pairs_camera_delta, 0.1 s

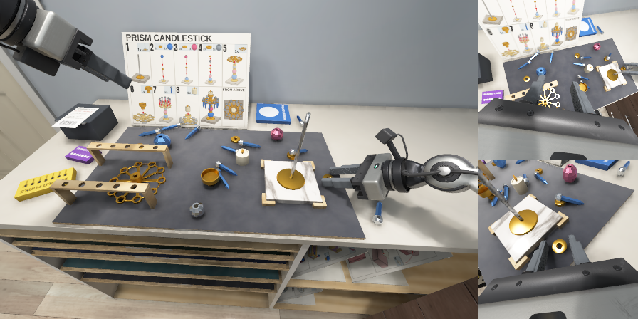R 237 43 506, -60 9 80, 65 -53 55, 41. L -230 -150 358, 35 17 92, 85 36 -38, 50. Base. Head 3 44. Camera 411, 0 -72 -69

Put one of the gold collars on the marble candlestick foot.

R: position x=+0 y=+4 z=+3 rotation rx=+0.1 ry=+0.1 rz=+0.0 | L: position x=+0 y=+0 z=+0
